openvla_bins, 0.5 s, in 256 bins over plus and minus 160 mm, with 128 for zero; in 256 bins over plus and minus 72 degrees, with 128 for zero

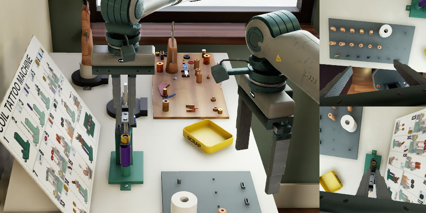R -77 25 1177, -1 86 51, -100 0 -3, 16. L 180 107 992, -1 86 50, -26 -49 83, 128. Base. Camera 767, 1 -86 -50

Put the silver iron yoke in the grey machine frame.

128 136 133 128 128 128 24 128 128 128 128 128 128 255 128 128 128
